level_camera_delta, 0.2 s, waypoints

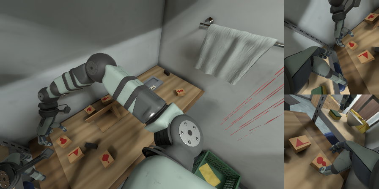R -393 517 193, 17 98 -10, -51 0 -86, 60, tips 13 3 105, 20 76 106, 5 76 105, -8 34 56. L -336 410 56, 1 100 0, 86 -1 -52, 81, tips 13 10 103, 18 -89 104, 3 -89 105, -11 -90 102. Base. Head -59 49. Camera 1467, 0 75 66, 100 0 0

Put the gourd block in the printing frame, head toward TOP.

R499528500500500500499t499500500i500500500m500499500r500499500 L500500499500499500500 B500500500 E501500
